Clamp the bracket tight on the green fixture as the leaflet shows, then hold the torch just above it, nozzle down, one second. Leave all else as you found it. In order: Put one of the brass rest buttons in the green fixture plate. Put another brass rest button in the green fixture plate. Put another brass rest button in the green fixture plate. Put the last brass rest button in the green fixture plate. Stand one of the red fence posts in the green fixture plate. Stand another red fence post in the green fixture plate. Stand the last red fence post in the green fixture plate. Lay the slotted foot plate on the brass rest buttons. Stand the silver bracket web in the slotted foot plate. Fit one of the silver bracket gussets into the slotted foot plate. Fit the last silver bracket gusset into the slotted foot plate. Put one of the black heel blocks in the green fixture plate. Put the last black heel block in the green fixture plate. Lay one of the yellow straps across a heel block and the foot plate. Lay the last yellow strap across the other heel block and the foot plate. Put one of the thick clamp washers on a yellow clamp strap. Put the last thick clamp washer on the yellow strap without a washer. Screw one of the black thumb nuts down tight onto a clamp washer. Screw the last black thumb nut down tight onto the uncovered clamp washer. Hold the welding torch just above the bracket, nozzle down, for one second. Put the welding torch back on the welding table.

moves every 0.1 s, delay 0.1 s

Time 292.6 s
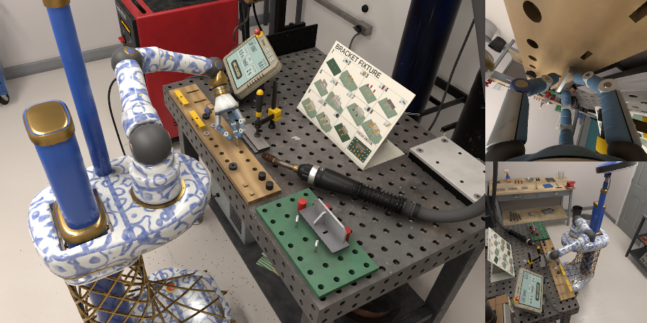C542 R490747556531575442588500547026t500479646i518510647m482511646e407672551

R501504498t500504500i495497500m504498500
R500502499t500504500i495497500m504498500
R500501500t500504500i495497500m504498500
Rt500504500i495497499m504498500
Rt500504500i495497499m504497500
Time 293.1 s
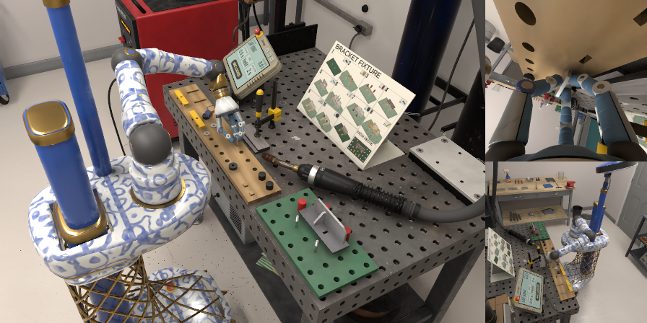C542 R490748556531576442588499547013t500485646i511506647m487508647e407672551

Rt500505500i495497500m504497500
Rt500499500i500499500m504497500
Ri501500500m505497500
Rm505497499
Rm505497499
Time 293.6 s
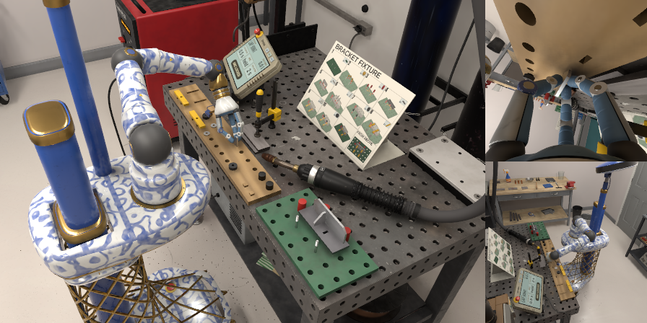C542 R490748556531576442588499547007t500485647i509505647m492505647e407672551

Rt500507497i492495495m507495495
Rt500514493i484491490m513492490
Rt500518491i479488486m518489486
R500498500
R500489500
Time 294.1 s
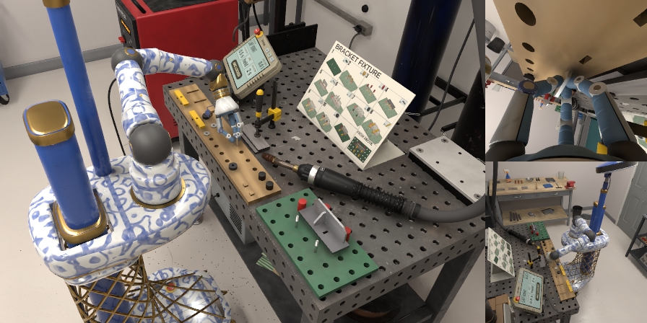C542 R490748556531576442588499547002t500487646i506504645m495504645e407672551

R500477500
R501463498e497482494
R503454493500499502500e497475491
R511461475503492508500
R520473455507485515500
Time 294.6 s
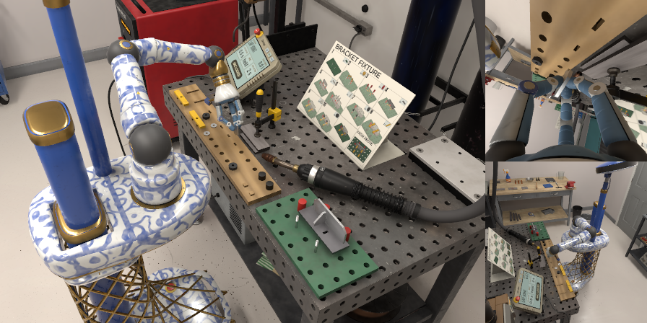C542 R491732554530577444587501548001t500487646i506504646m495504645e405665548

R524487441509481519500
R526495437509479520500e537437470
R529498437510478519500e549441466
R532498439511478516500e557446460
R535498438513476511500
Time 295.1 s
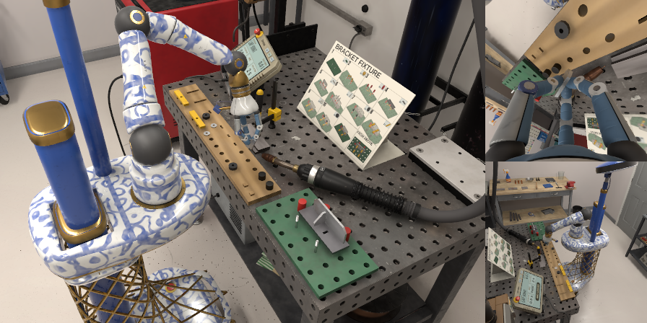C542 R504728525518593467562516577001t500487646i506504646m495504646e420633534

R536499439516474505500
R534500441516474500500
R534500442514475496500e543474429
R531499447511477493500e532486442
R528499452509479491500e526493452
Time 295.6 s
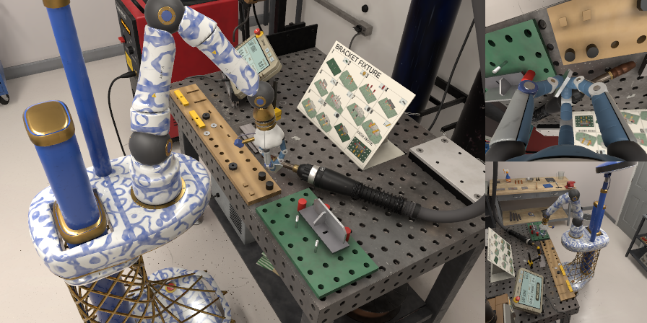C542 R522728495520598500521495598001t500487646i506504645m495504646e450611501

R528499453508480489500e524497460
R529500450504480485500e523501466
R529501450501481483500e523503470
R521501463499487487500e516503472
R512500480499493492500e506501474
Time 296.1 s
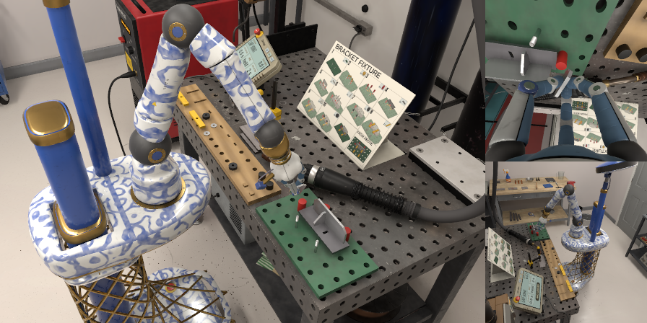C542 R537728472538591519483487598001t500487646i506504645m495504645e463610481

R505501490500496495500e500499473
R504502492500497497500e498500467
R506499490500497496500e495500462
R506498490500497496500e494502463
R505498491500497496500e494503464
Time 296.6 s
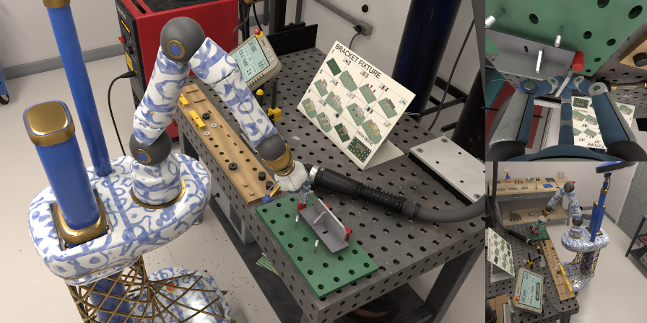C542 R541728465544587521475490596001t500487646i506504645m495504645e463611462

R507498492500497496500e494505466
R507498491500497495500e494505470
R506498491500497496500e495506473
R506499491500496496500e496506475
R506499491500496496500e496507476
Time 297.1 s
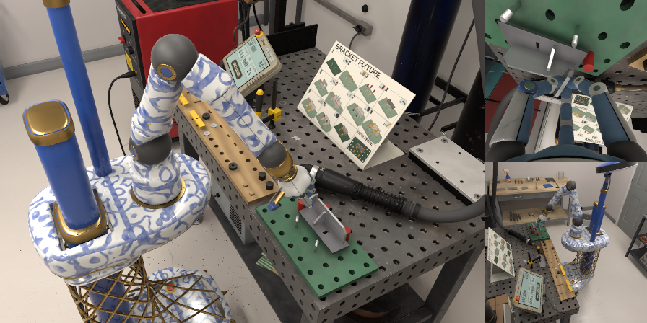C542 R544728461548585522469492595001t500487646i506504645m495504645e461613450

R509501486500494494500e494514462
R517504471498489487500e488531432
R522509463498487484500e486545421
R516517473499492489500e493542441
R508523489e503531465
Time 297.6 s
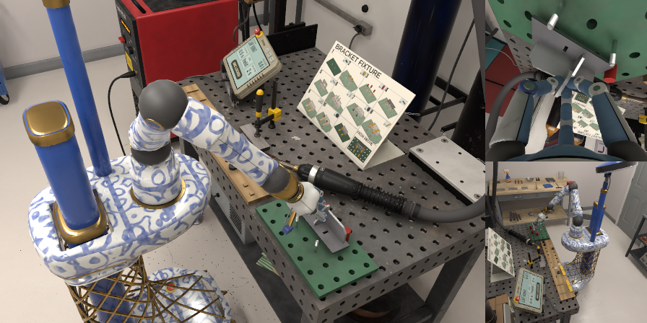C542 R552731449558576529454501589001t500487646i506504645m495504645e458624425

R503521500
R502515501
R501509501
R501505501
hold
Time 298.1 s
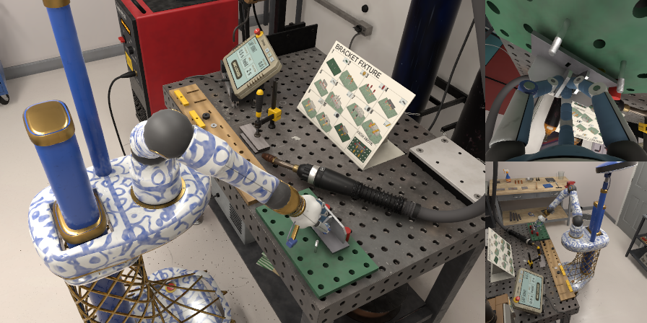C542 R553739448559575529453502588001t500487646i506504645m495504645e461634414

R500501500
hold
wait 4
R501500500
R502501500498500499500
R502502500
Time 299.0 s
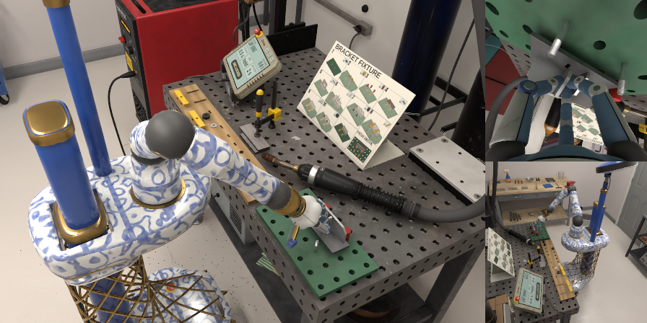C542 R554740448559576529453503588001t500487646i506504645m495504645e462635414

R502503500498501499500
R502504500
R501505500499500500500
R500505500
R500504500
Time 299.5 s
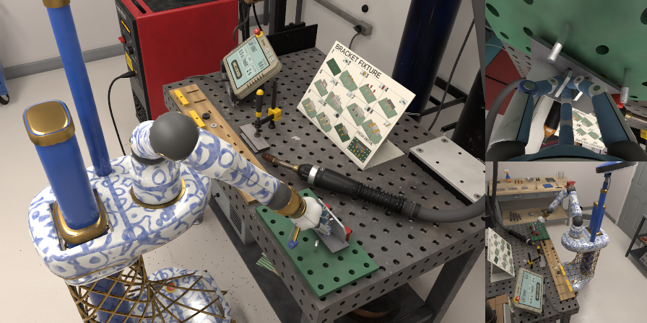C542 R555742448560576527453505588001t500487646i506504645m495504645e463636414

R500505500
R500505500
R500504500
hold
hold
R500500500
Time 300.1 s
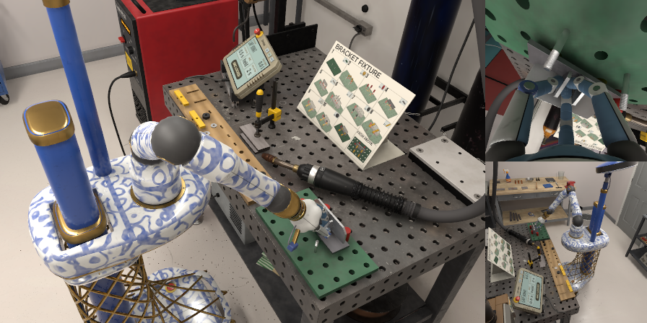C542 R555743448560576527453506588001t500487646i505504645m495504646e464638413

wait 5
R499500500t500509496i490494494m510494494
R499499500t500501500i499499500m501499500
R499499500t500499500i501500500m499500500
R498497499t500499499i501501499m499501499
R494492497t500499499i501501499m499501499
R489486496t500498499i502501499m498501499
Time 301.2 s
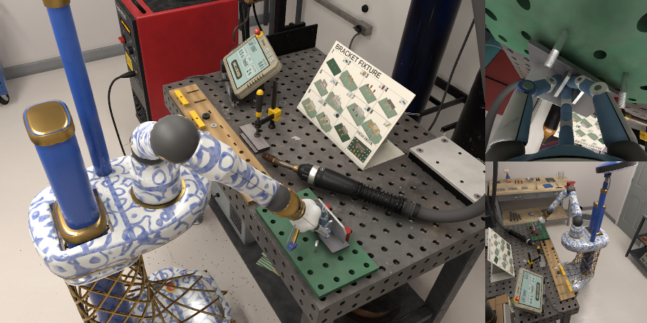C542 R554743448560576527453505588006t500484647i507505646m493505646e463637413

R488482501500501502500t500492500i509505500m491505500
R488482508500502506500t500487500i514507501m486508501
R486489521499504512500i514507501m486508501e510464547
R483496532498507518500t500495500i510505501m490505501e521462565
R481499537497509521500
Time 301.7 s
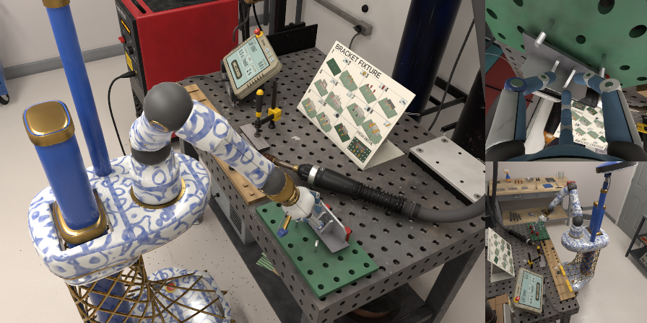C542 R546736452552582523457501590035t500472646i521512646m480512646e460625424

R481499537496509521500
R481498537495509520500
R481498538495509520500
R480499539494510520500
R479499539493511520500
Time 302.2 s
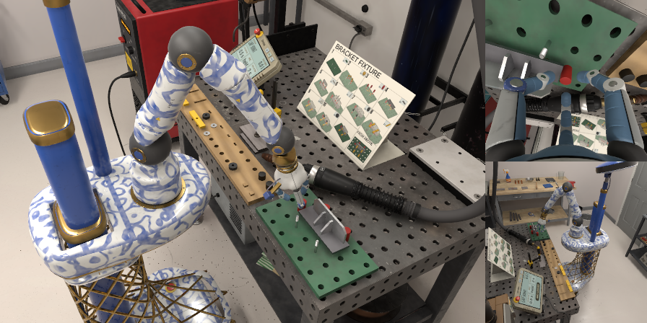C542 R534735473520597510476496597040t500472646i524514647m476514647e469613464

R478500542493512518500
R476500545494513516500
R474501547497513510500
R473500547499513504500
R473500545500513501500
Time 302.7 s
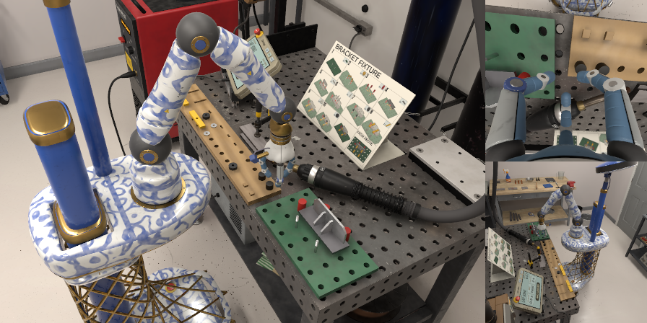C542 R523735494501600500497500600040t500472646i524514647m476514647e471613477

R475502543500512501500
R483509530500508501500
R490516517500504501500
R496516507501502500500
R499513502
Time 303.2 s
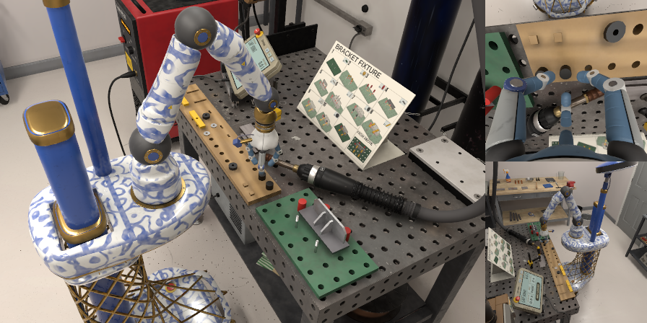C542 R513740510500600499512501599040t500472646i524514647m476514647e469613485

R499509500
R499506500
R500503500
hold
hold
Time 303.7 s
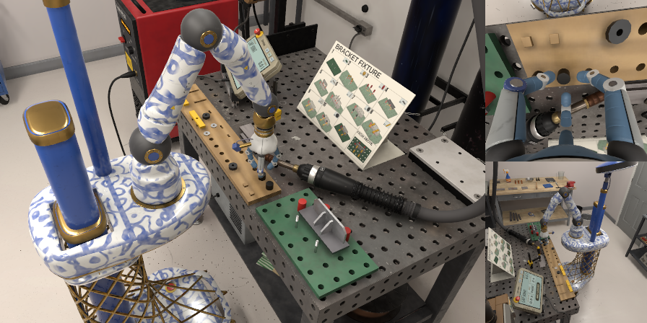C542 R513743510500600500513500599040t500472646i524514647m476514647e472615487

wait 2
R501505499t500504500i496497500m504497500
R501510497
R501513497t500504500i496497500m505498500
R500512498499499500500t500504500i495498500m505498500
R500510499t500504500i495498500m505498500
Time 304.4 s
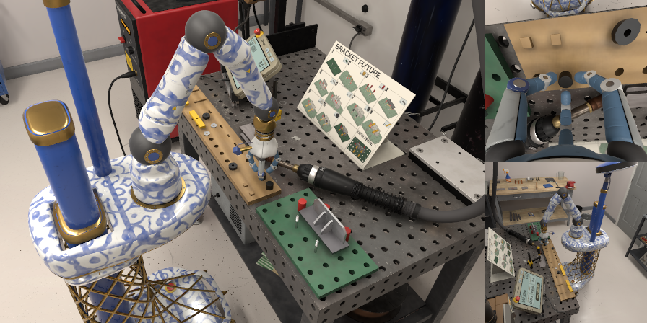C542 R513747509500600500513500599031t500476646i521511647m480511647e475616487

R500507500t500504500i495498500m505497500
Rt500504500i495497500m505497500
Rt500504501i500499500m500499500
Rt500504498i493496496m507496496
R500501499t500514493i480489488m520488488
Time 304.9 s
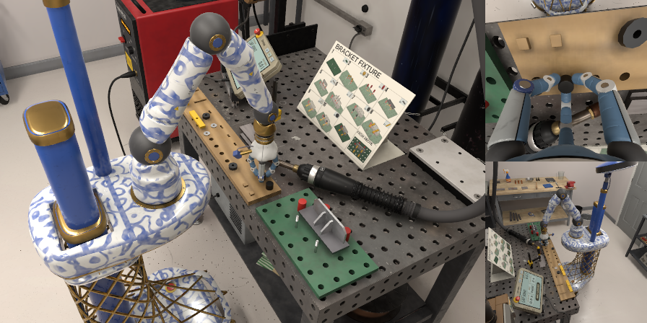C542 R513750509500600499512501599022t500481647i517510647m483510648e477618489

Rt500523486i470483478m531482477
R500500500t500525485i468481475m533481474
R500498500i468482475
R500489500
R500478500m532482475
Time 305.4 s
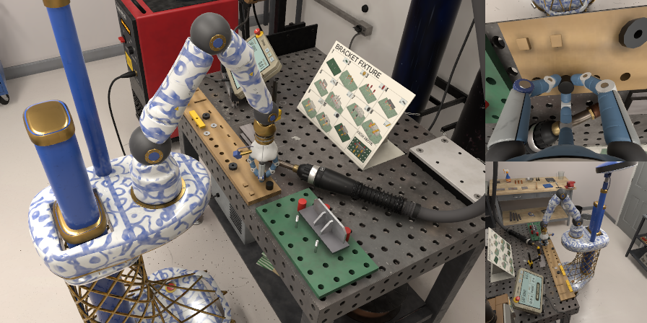C542 R513750509500600499512501599018t500483646i515509646m485508646e477618489

R501466498
R502460493
R507467477500495500500
R512479459501490501500
R516490448501488501500
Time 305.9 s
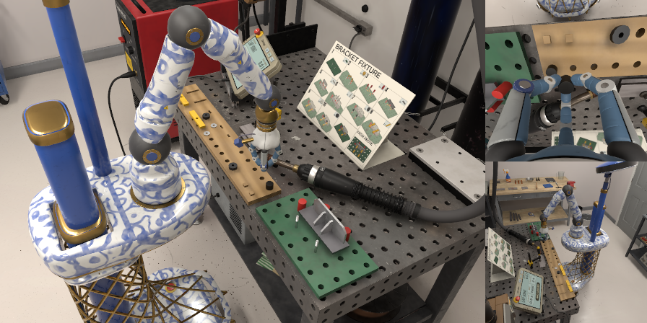C542 R515734502500600500507500600018t500483645i515509646m485508646e466611482

R516497446500488500500
R516500445499488500500
R516500445500488500500
R516500444500488500500
R517500445500488499500
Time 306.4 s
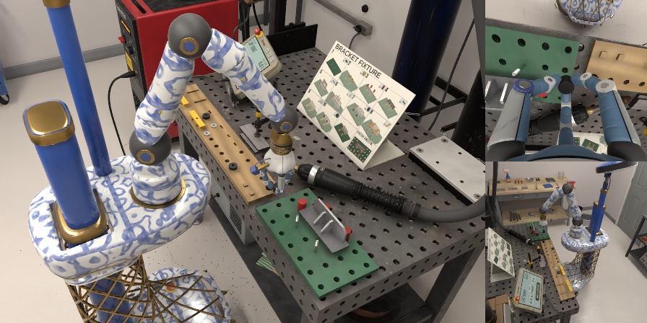C542 R524732474499600501486499599018t500483645i515509646m485508646e467611472

R517500445499488499500
R516500444499488499500
R516500444499488499500
R516500445500488499500
R516504447500488499500
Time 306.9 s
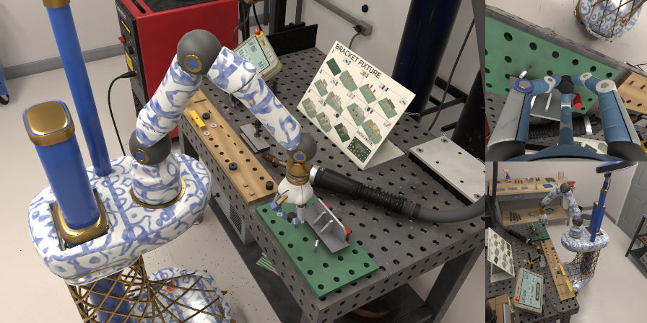C542 R532732445499600500465499593018t500483645i515509646m485508646e473615460

R514510451499489499500m533483475
R509519468499493500500
R504526487
R501524497
R500517500
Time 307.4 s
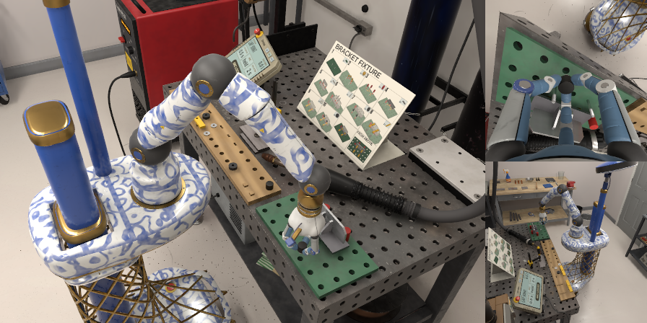C542 R537741428499600501453499588018t500483645i515509646m486509646e481623449

R500510501
R500506501
hold
hold
R500500500
hold
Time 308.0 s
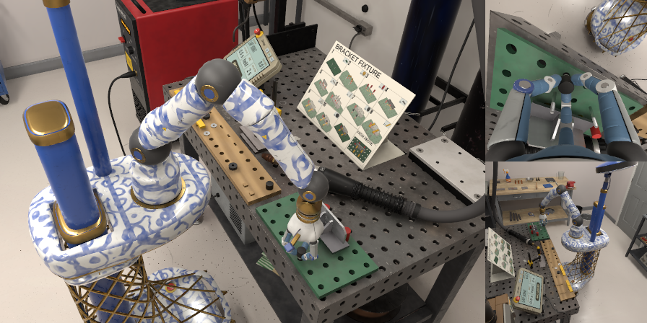C542 R537745428499600500453500588018t500483645i515509646m486509646e484625447

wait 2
R500500500
R500502500
R500504500
R500505500
R500505500
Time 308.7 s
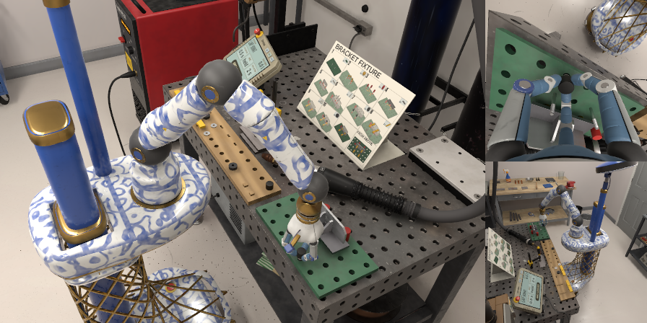C542 R537746428499600500453500588018t500483645i515509646m486509646e484626447

R500505500
R500505500i468483476
R500505500
R500505500
R500505500
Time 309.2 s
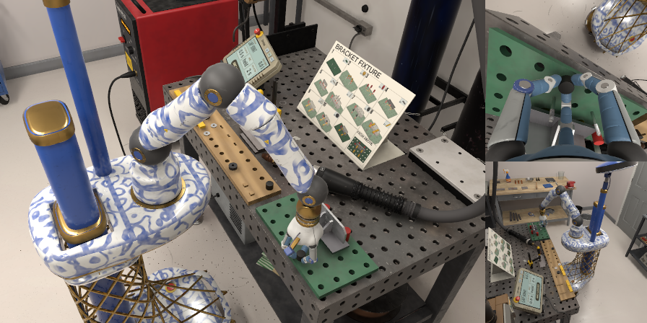C542 R537749428499600500453500588018t500483645i515509646m486509646e486627447

R500504500
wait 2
Rt500512494i482491490m518491490
R500501500t500499500i499500500m501500500
Ri501500500m499500500
R500498500t500499500i501501500m499501500
R500490500t500499500i501501500m499501500
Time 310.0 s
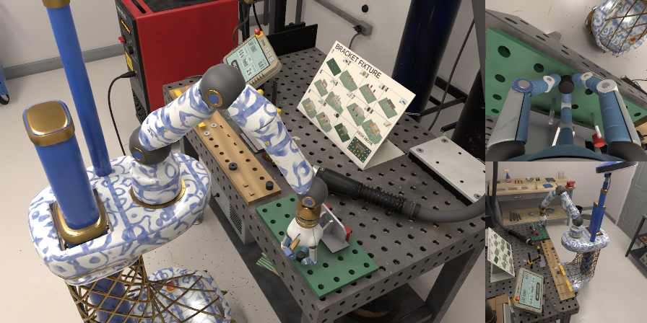C542 R537750428500600500453500588021t500481646i516510647m484509646e486628446

R500481501t500498500i501501500m498501500
R499470504t500492500i507504499m492504499
R497466510m493504500
R493473526t500495501i506503500
R489485543t500498501
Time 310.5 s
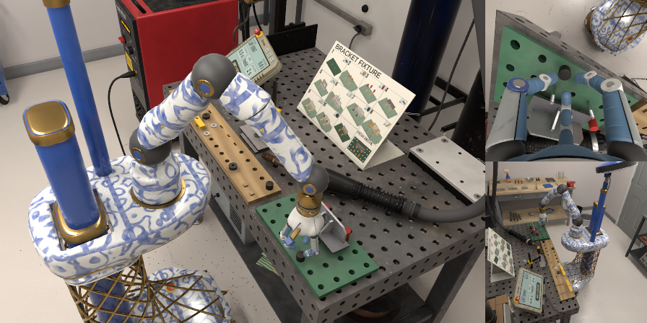C542 R537739430500600500453500588035t500474646i522513646m478513646e480622450

R488495551
R487499553m499500500
R486500554
R486499553
R486499554
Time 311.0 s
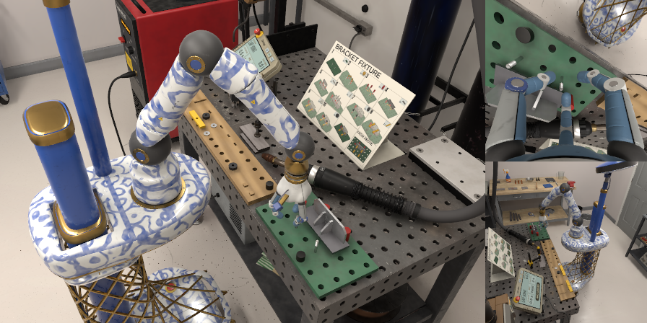C542 R531735455500600500453500588040t500472647i524514646m476514647e474615462

R487500553
R487500553
R487500553
R487501552
R487503548
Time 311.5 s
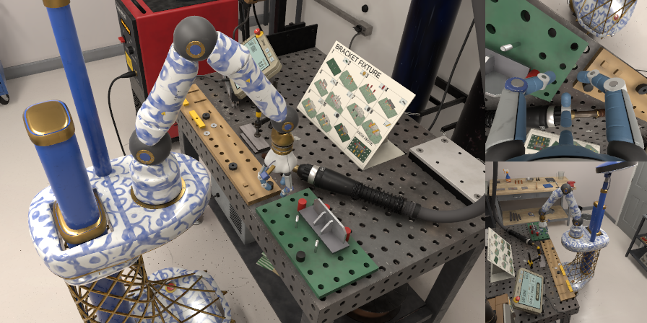C542 R523735483500600500453500588040t500472647i524514646m476514647e470613472

R491509534
R495516519
R498517508
R499514502500500500500
R499509500
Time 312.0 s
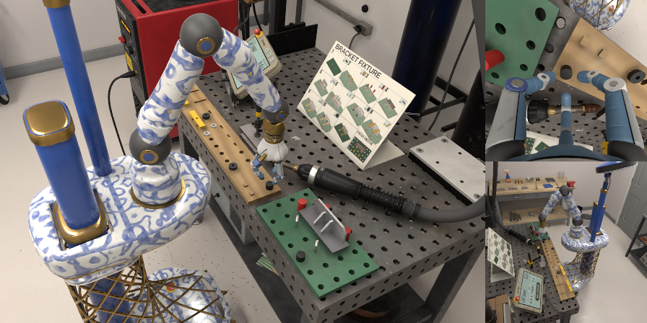C542 R519741498500600500453500588040t500472647i524514646m476514647e473614478

R500506500
hold
hold
hold
hold
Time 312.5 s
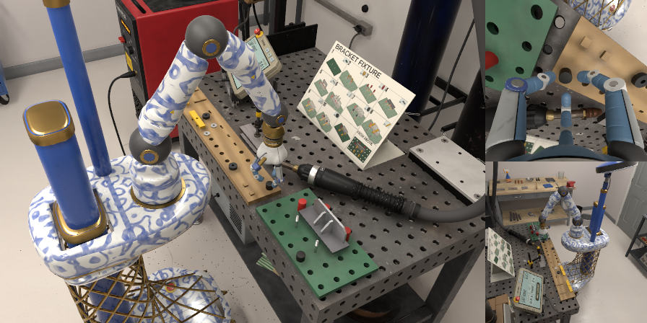C542 R519744498500600500453500588040t500472647i524514646m476514647e476616479

hold
R500505499t500505500i496498500m504498500
R500510498
R500513498t500505500i496497500m504498500
R499512498t500505500i496497500m504497500
R500509499t500505500i496497500m504497500
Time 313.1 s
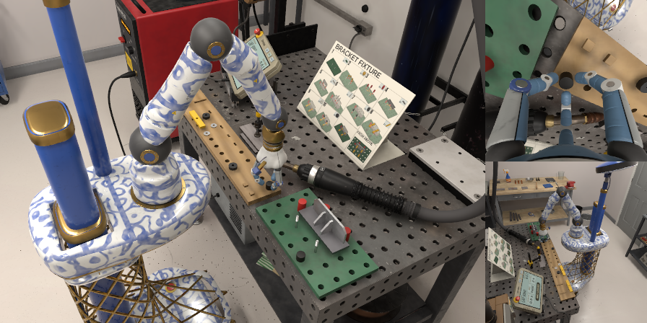C542 R519748498500600500453500588029t500479647i520512646m480512647e479618480

R500506499t500505500i496498500m504497500
R500503500t500505500i496498500m504498500
Rt500501500i496498500m501500500
Rt500505498i495497498m507497497
Rt500515492i482490490m519489489
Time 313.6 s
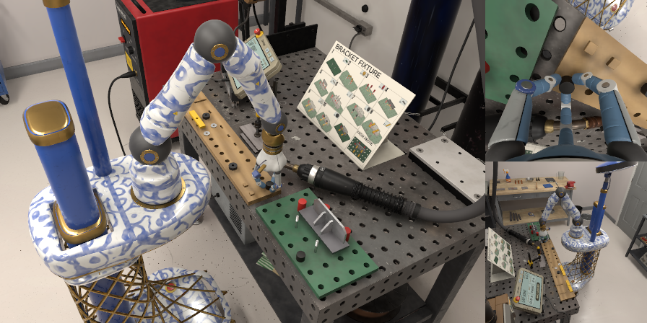C542 R519750497500600500453500588022t500482647i516510647m482510647e480618480

Rt500521488i476486484m526485483
R500500500t500520489m524485484
R500498500t500519490
R500489500t500518490
R500478500i478487485
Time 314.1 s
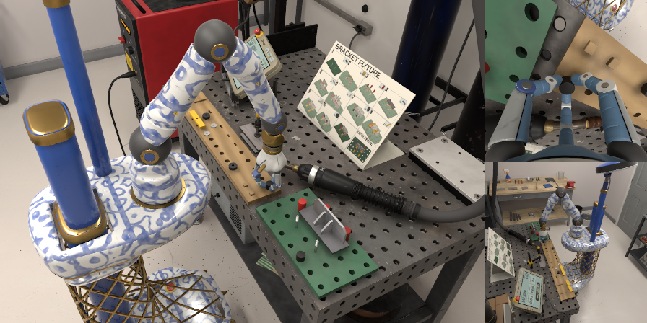C542 R519750498500600500453500588019t500484646i515509646m484510646e480618480

R500466499
R501459494t500520489i476487484m525484483
R503466478t500522487i473485481m528483480
R506479459t500524485i471483478m530481477
R508491447t500525484i470483476m532480475
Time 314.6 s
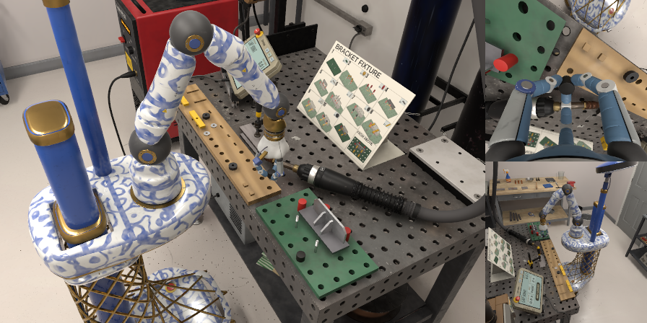C542 R520733492500600500453500588018t500485646i515509646m484510646e468612476

R508497443
R507500442t500525485i470483477
R507501443
R507504444
R506509449
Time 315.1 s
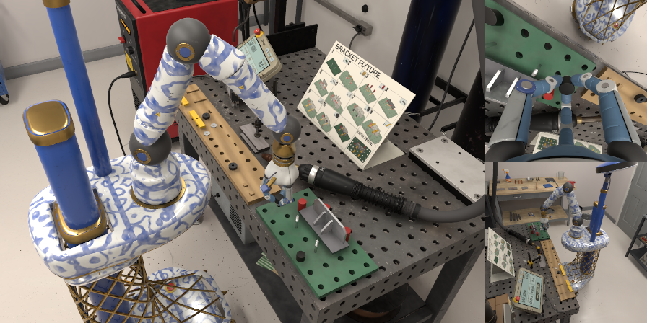C542 R524732462499600500453500588018t500485646i514509645m484510646e467612466

R504518466
R502526485
R500524497
R500517501
R499511501
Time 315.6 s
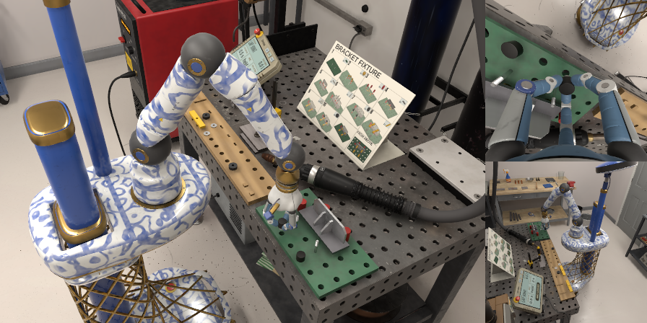C542 R525742450499600500453500588018t500485646i514509645m484510646e475616459

R500507501
R500503500
hold
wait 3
R500500500
R501502499
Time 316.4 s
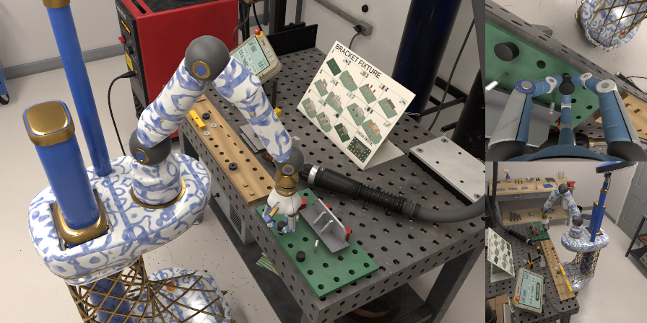C542 R525745450500600500453500588018t500485646i514509645m484510646e477618459

R501504499
R501505500
R500505500
R500505500
R500505500
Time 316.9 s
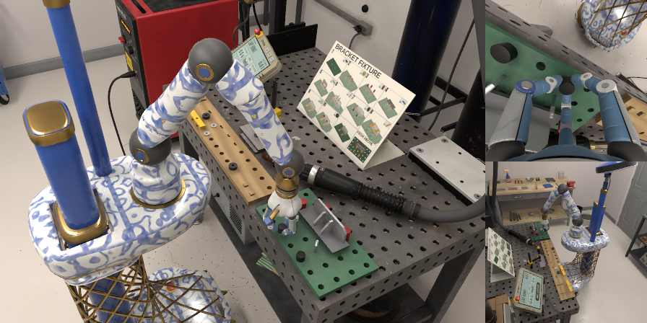C542 R526747450500600500453500588018t500485646i514509645m484510646e479619458

R500506500
R500506500
R500505500m531479474
R500504500
hold
